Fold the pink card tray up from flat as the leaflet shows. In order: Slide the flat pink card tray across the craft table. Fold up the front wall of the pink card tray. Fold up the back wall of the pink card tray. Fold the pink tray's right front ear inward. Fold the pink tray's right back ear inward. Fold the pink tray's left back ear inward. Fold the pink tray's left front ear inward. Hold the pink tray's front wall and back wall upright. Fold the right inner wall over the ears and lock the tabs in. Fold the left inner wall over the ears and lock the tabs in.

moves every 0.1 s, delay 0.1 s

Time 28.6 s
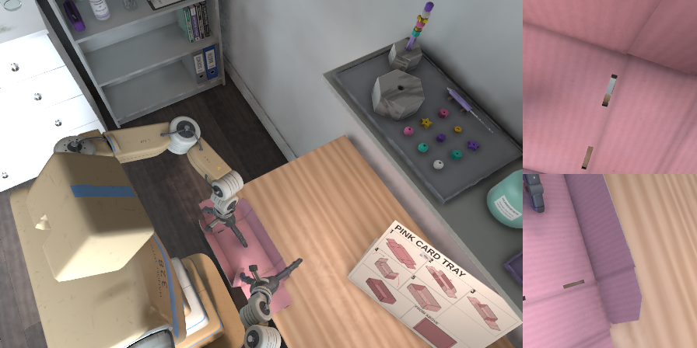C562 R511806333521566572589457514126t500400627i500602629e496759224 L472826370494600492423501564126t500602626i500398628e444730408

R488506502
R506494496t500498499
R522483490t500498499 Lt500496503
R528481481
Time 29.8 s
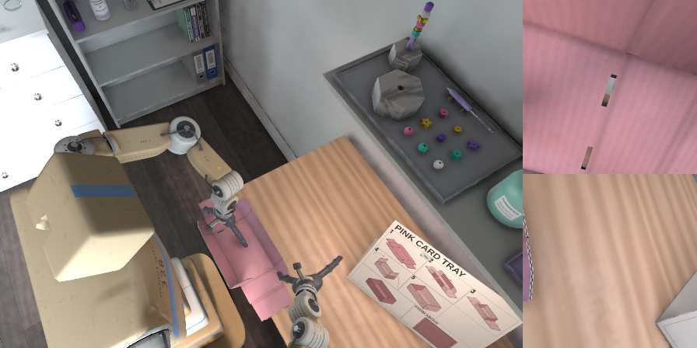C562 R551800334515568572590461518126t500399627i500602629e515744239 L472826370494600492423500564126t500601626i500397628e444730408

R517527511497497502500
R497529500498498502500 Li500512508
R484519491
R478502487500501499500
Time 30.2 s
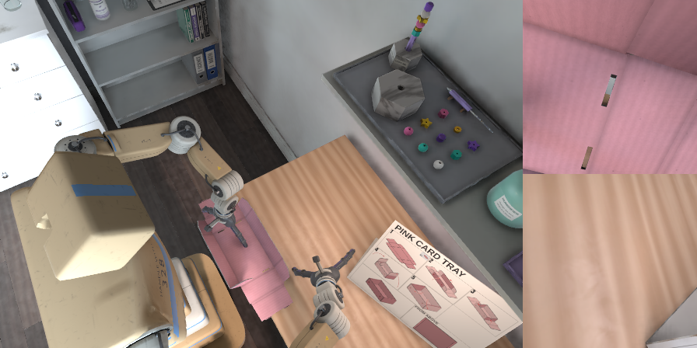C562 R557810338509570570591466522126t500399627i500602629e515745247 L472826370494600492423500564126t500601626i500397628e444730408

R475490487501503497500 Li500511508
R474484489502504496500
R470483493503504495500t500499499
R469485499503504495500t500498499e489505478 L495508500
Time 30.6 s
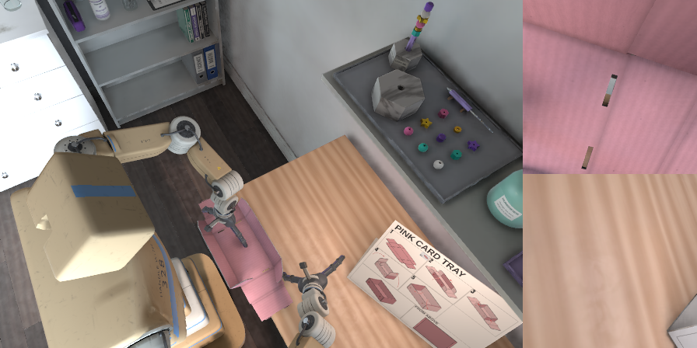C562 R547806333516569571590461518126t500400627i500602629e510749233 L472826370494600492423500564126t500602626i500397628e444730408

R470490508
R476496518501501499500
R482501527
R490506532t500499499
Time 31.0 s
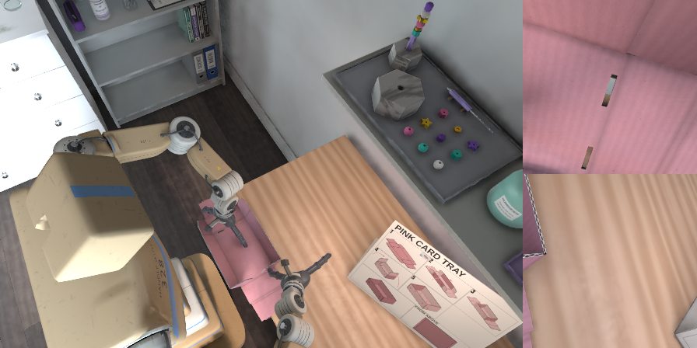C562 R535803338521566572589457514126t500398626i500602629e507753235 L472826370494600492423500564126t500602626i500397628e444730408

R497512532
R501513527
R502508515
R500498499
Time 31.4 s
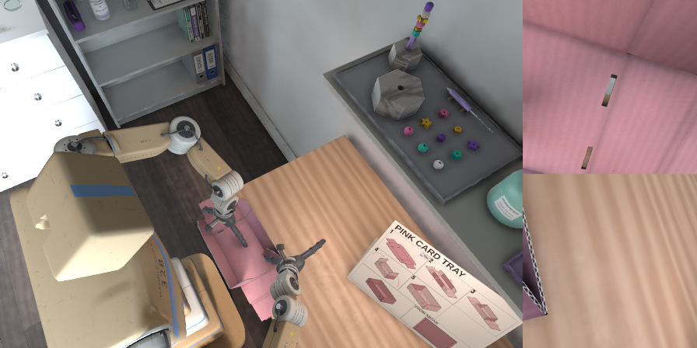C562 R535808350520566572589458514126t500398626i500602629e506756246 L472826370494600492423500564126t500602626i500397628e444730408

R498486481
R500481468 L495504500
R509486464t500500499 L495495500
R506489466497497499500t500500499e508484473 L496484500504500502500i500512509
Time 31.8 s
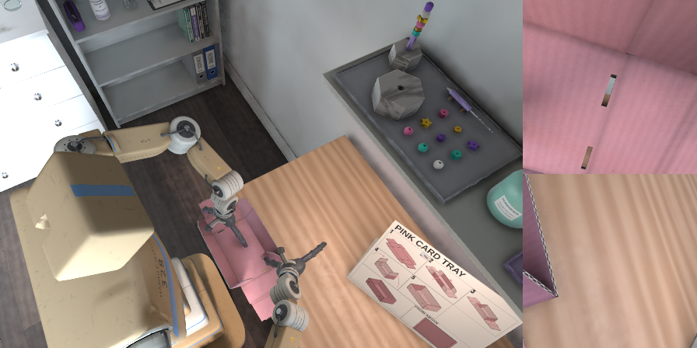C562 R535803341521566572589457514126t500398626i500602629e507753234 L472825370494600492423500564126t500601627i500398629e444729408

R483483471490489496500t500500499e513478482 L498472500506501496500t500500501i500510507e506482502
R463480475484482494500t500499499e516476494 L501466502505499491500t500503498i500499500e503473509
R457480478482479493500 L503468507500490490500i500492494e494474520
R462485482482478493500 L505471512494483491500t500502498i500491493
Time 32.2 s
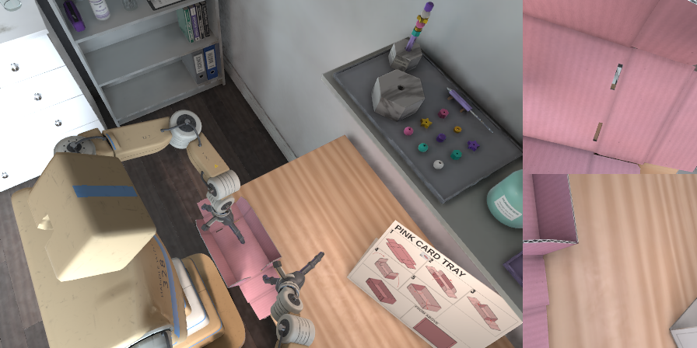C562 R527797329513576564582456536126t500400627i500602629e513744230 L473814370502600498422503562126t500600628i500406635e444720413

R471491489483478492500 L506473513491481492500
R478495496485477491500e518479531 L506474513490481492500
R482500500486476491500e519472533 L505477512490481492500i500498499
R485502502486476492500e517469536 L504481512491481492500
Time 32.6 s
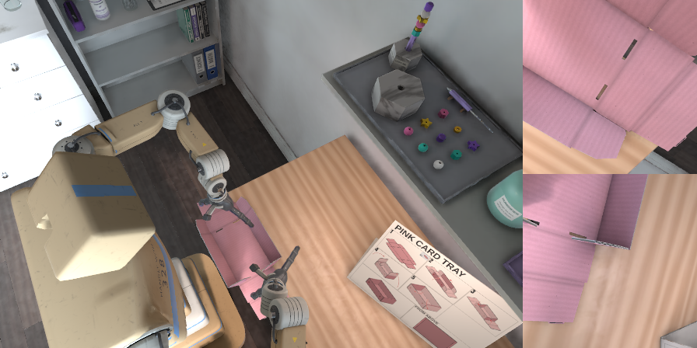C562 R515794324505588548559458570126t500400627i500602629e520735240 L476803376517598488409520536126t500601627i500399629e433716426

R486502503486476493500e513470538 L504485511491480492500e473506520
R486502503487475493500e509472539 L504489511491480492500
R486502503488476494500e506473537 L503493511491480493500
R486502503488476495500e502473539 L503493510490480493500
